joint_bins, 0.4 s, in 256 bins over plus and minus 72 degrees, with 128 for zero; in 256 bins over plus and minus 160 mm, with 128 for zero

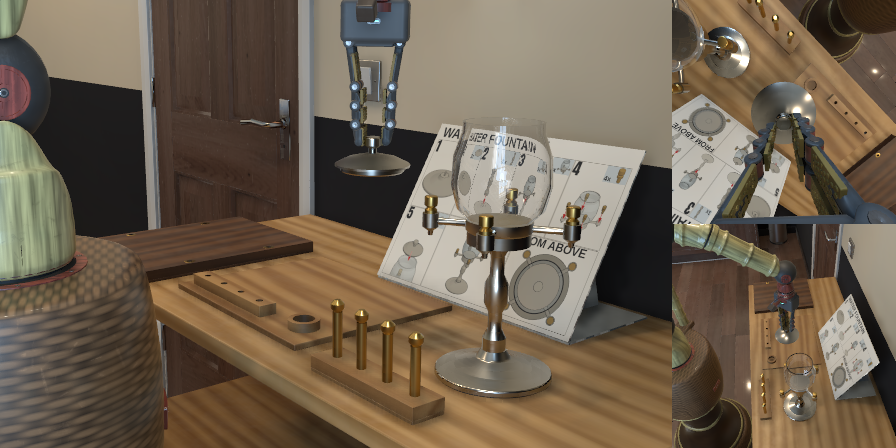R joints -22 3 27 95 1 55 -45, 516 206 297, 0 2 -100, -92 39 1, 22. Torso joints 266. Camera 158 -968 446, 24 94 -23, 97 -25 0

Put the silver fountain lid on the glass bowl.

141 128 121 121 128 142 115 27 128
